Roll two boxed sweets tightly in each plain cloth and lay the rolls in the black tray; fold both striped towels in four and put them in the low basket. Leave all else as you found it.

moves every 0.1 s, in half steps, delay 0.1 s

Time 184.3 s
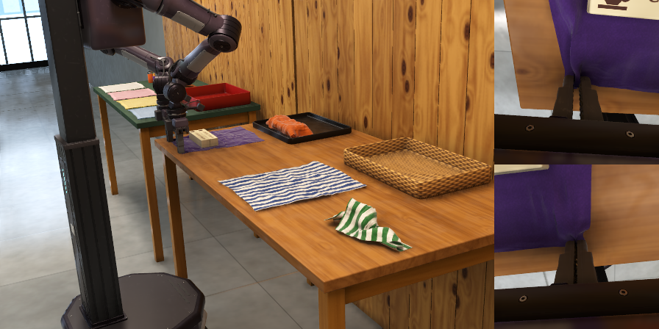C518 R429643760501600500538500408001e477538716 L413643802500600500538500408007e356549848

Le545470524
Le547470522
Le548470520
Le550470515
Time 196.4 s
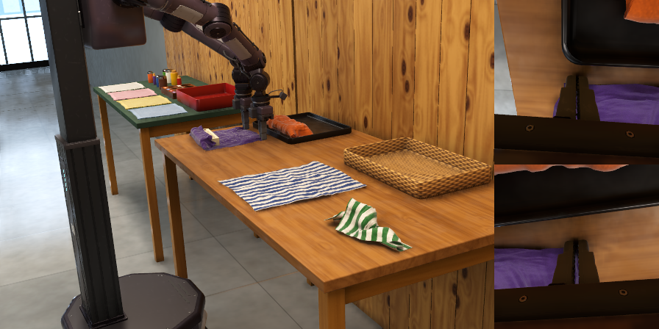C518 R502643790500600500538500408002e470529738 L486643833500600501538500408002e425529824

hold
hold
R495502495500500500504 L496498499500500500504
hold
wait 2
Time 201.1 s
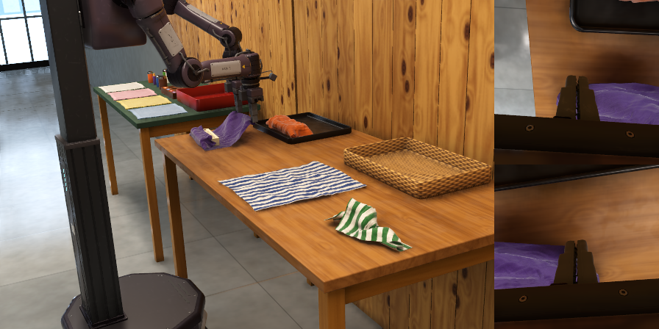C518 R495626787504600502538500408002e442566716 L480625831504600502538500407002e416512845

R462454482502500491500 L460454483502500491500
R458458481502500491500 L458458481503500493500
R456464480502500491500 L456464480505500493500
R451470478504500491500 L451468478504500491500
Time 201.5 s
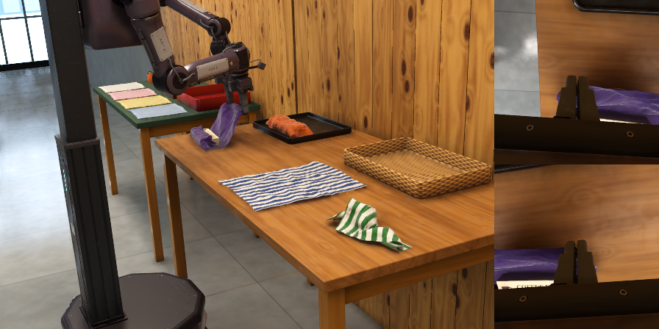C518 R488615784509599504538500408002e431570713 L473615828510599504538500407002e408506853

R445472476504500491500 L445472476504500489500
R438474473504500491500 L438474473504500489500
R436480471504500489500 L436478471504500489500
R438486471504500489500 L438484471504500491500e470492516
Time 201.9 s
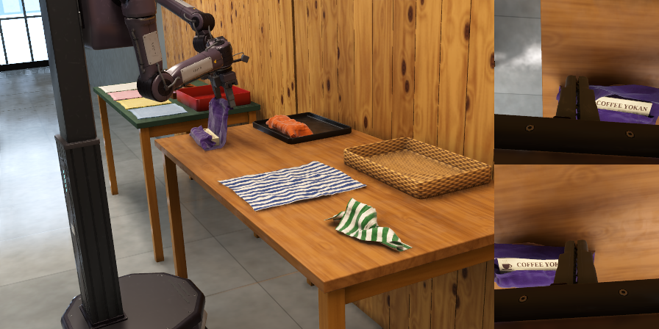C518 R477608780516598508538501408002e420573706 L461608823517598507538500407002e398503859

R444492474504500489500 L442494472504500491500e477494510
R449500475504500489500 L447502475506500489500e475508509
R449508477504500489500 L449506477506500489500e475516509
R449512477504500491500 L449510477504500489500e479512508
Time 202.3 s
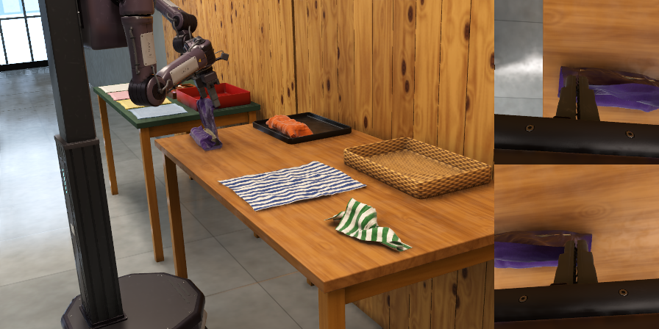C518 R462606773527596511538500408002e419574691 L447606817526596512538501408002e391502863

R451514478504500491500e560486438 L451514478504500489500e481516506
R454516482506500489500e578478449 L456516480504500489500
R458520483506500489500e582474469 L458520479504500489500
R462524482504500491500e579472486 L462524482504500489500e469534506
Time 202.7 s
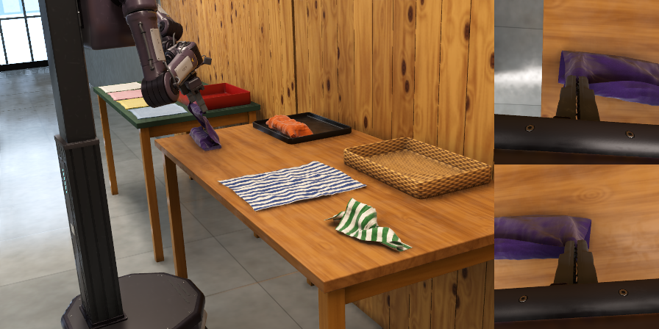C518 R451609769535593515538501408002e433570677 L436609813534593515538501408002e386506864

R465528484505500493500e579470500 L467528484504500489500e460538505
R467534486502500491500e580468514 L467534486504500491500e470530501
R469538487502500491500e574468529 L471536485504500491500e491520498
R473540487504500491500 L475538486504500489500e519514492
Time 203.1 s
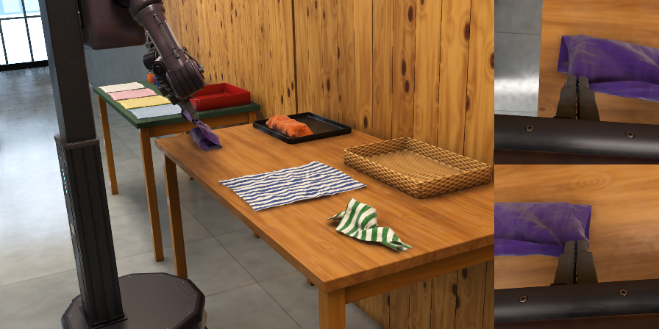C518 R444615766542589518538501408002e451563677 L429615809541589518539501408002e380513865

R477540488504500491500 L479538487502502489500e522522488
R480540489502500491500 L486538490502502489500e499548486
R482540491502500491500 L487538494504500487500e483568483
R484540491504498491500 L485536497506500487500e488570478
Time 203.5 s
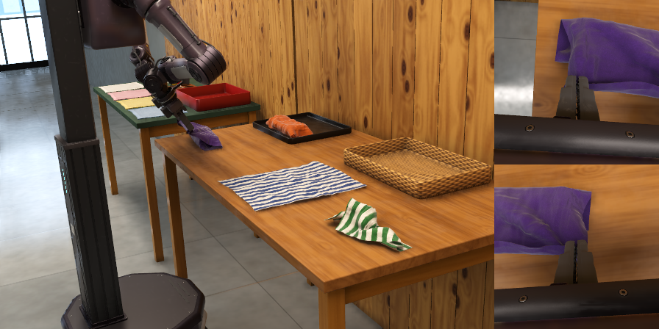C518 R440623764547586520538501407002e465556689 L425623807546586520538501408002e381520863

R488534492504498491500 L489530496506500489500e496558476
R495518495501500496500 L497516494503500493500
hold
hold
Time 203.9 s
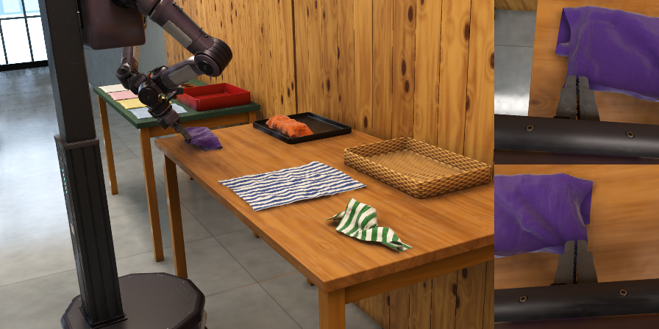C518 R437631763553582523538501408002e468553699 L422631807553582523538501408002e380532858

hold
hold
hold
hold
R498502498 L491502498
